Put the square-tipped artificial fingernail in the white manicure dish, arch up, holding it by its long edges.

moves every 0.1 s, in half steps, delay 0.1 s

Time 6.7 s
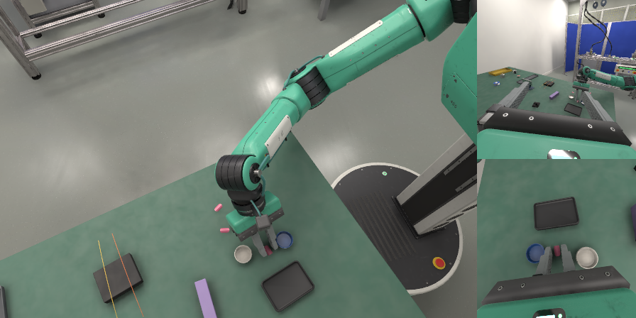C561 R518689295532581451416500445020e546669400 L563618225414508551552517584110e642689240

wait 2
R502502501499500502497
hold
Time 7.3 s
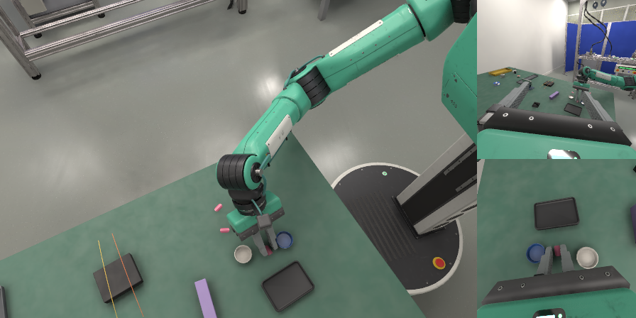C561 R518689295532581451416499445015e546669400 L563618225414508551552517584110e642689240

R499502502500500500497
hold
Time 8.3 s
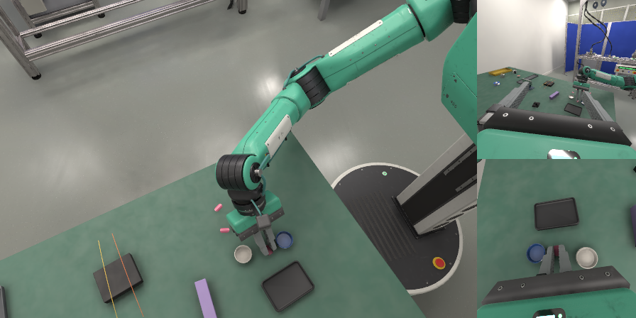C561 R518688295532581451416500445011e545669400 L563618225414508551552517584110e642689240

R460454494500500500509
R446474493500500500500
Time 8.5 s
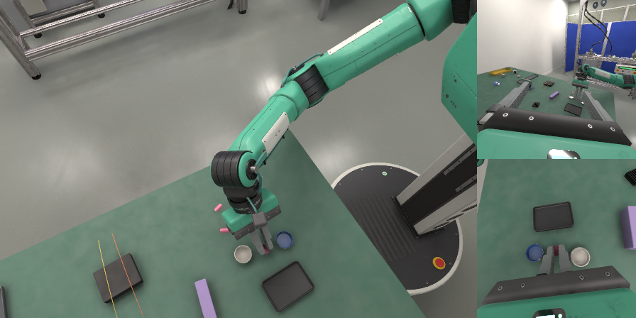C561 R514683294532581451416499445011e544666399 L563618225414508551552517584110e642689240

R444498491
R459510496
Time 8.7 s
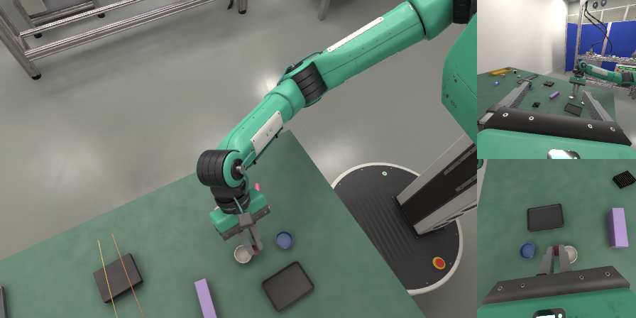C561 R508681293532581451417500445011e541661395 L563618225414508551552517584110e642689240

R480512499
R493508502
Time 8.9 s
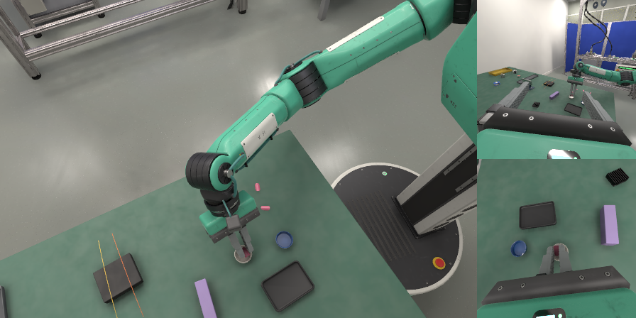C561 R504683292532581451416500445011e540659393 L563618225414508551552517584110e642689240

hold
hold
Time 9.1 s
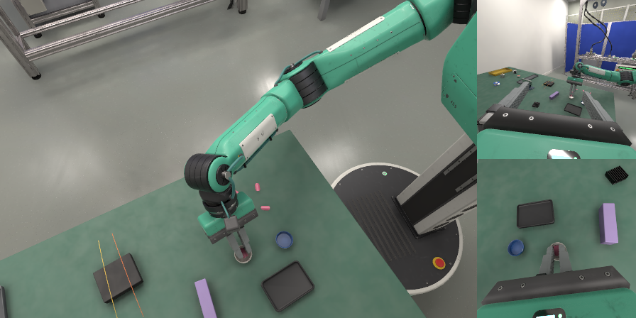C561 R503684292532581451416499445011e540659393 L563618225414508551552517584110e642689240

R503502503
R503506503
R500508503
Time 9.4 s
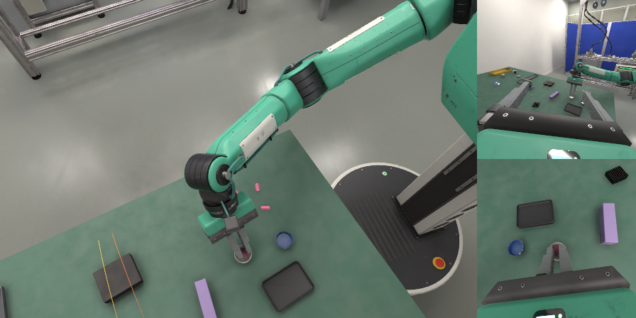C561 R503684292532581451416499445011e540659393 L563618225414508551552517584110e642689240

R500506503
hold
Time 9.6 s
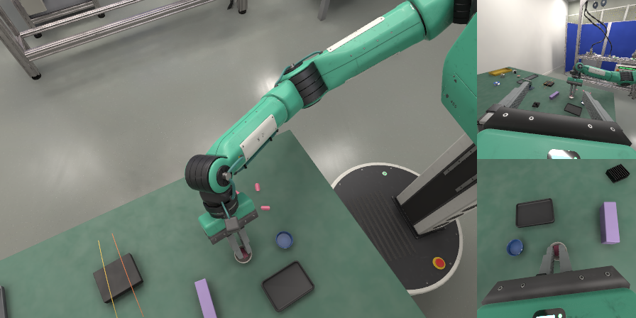C561 R503685292532581451416499445011e541659393 L563618225414508551552517584110e642689240

hold
hold
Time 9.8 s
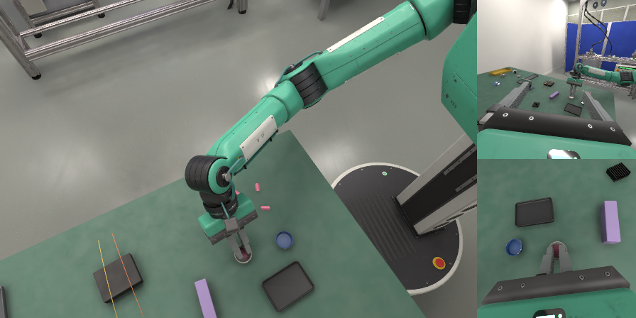C561 R503686292532581451416499445011e541659393 L563618225414508551552517584110e642689240

R502498504500500500510
R502498504500500500504
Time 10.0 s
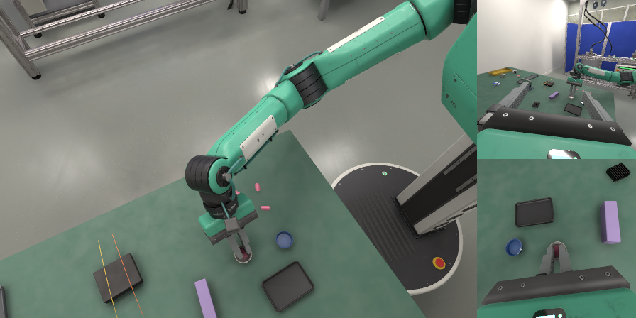C561 R503685292532581451416499445014e541659393 L563618225414508551552517584110e642689240

R502494501
R502486501
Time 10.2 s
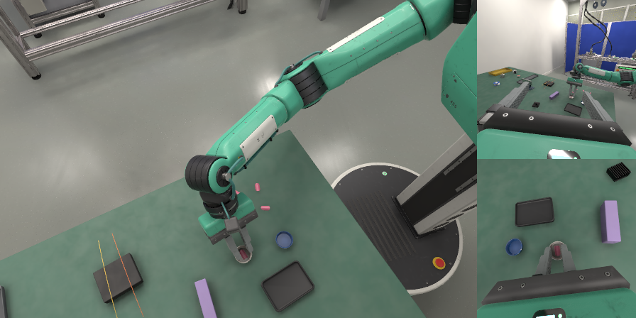C561 R503685293532581451416499445015e541659393 L563618225414508551552517584110e642689240

R499470504500500500512
R496454510e493486496
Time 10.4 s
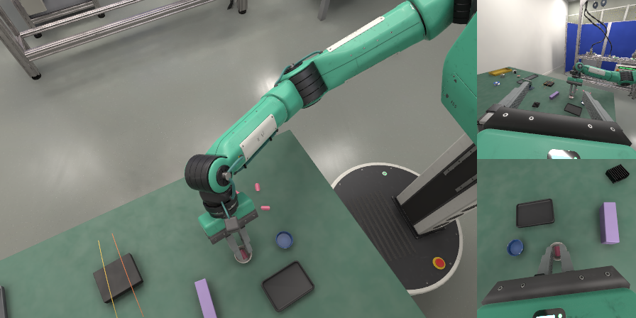C561 R503684293532581451416500445015e540659393 L563618225414508551552517584110e642689240

R493440518500500500516e490480499
R488434524
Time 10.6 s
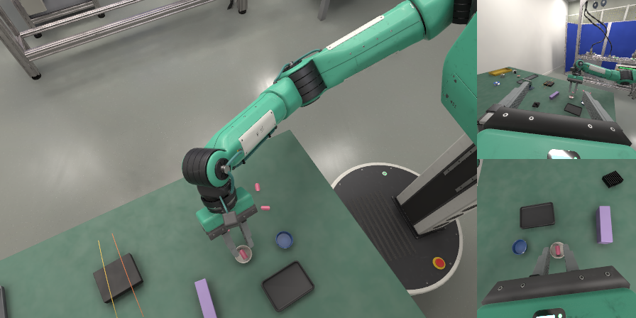C561 R503678294532581451416499445037e540657393 L563618225414508551552517584110e642689240

R483430532500500500511
R477434539
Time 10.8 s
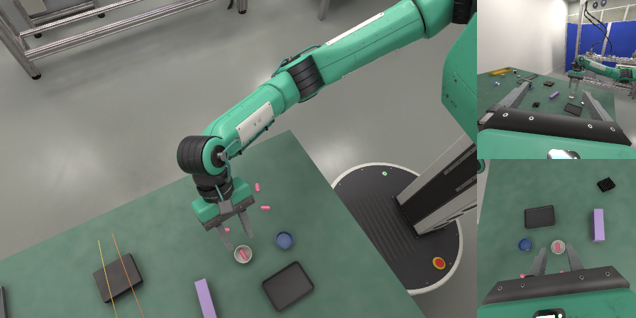C561 R501671296531581451416499445048e538655394 L563618225414508551552517584110e642688240

R480448536
R486464525
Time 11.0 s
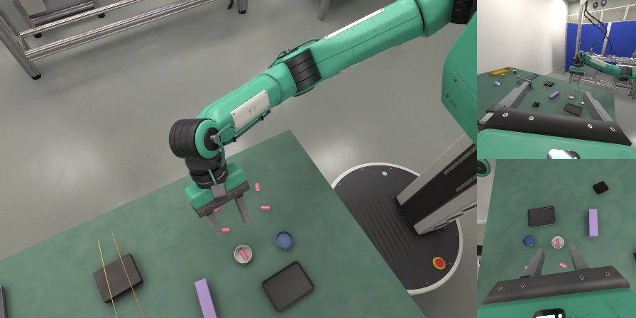C561 R498664301531581451416499445050e536651396 L563618225414508551552517584110e642689240

R493480515
hold
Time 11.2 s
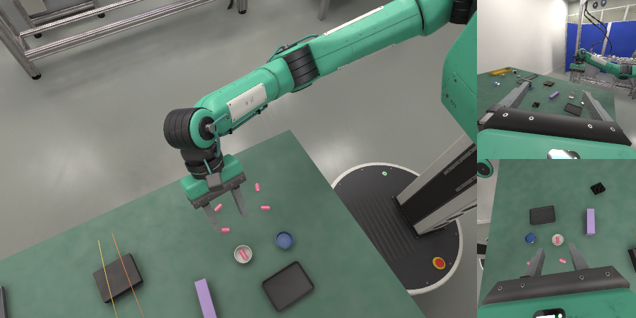C561 R497661303531581451416499445050e534649397 L563618225414508551552517584110e642689240

R502498504
hold
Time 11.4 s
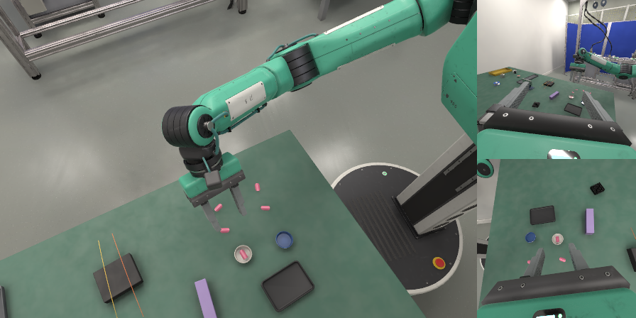C561 R496660303531581451416500445050e534649398 L563618225414508551552517584110e642689240

hold
hold
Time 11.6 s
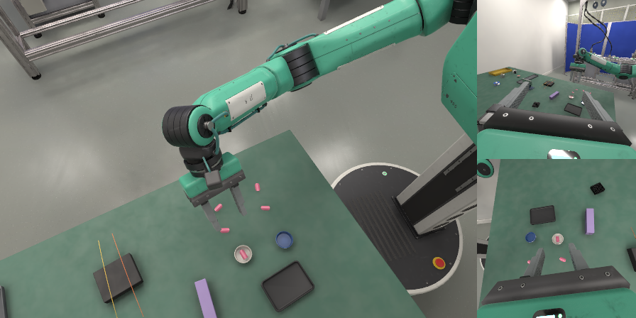C561 R497660303532581451416500445050e534649398 L563618225414508551552517584110e642689240

hold
hold
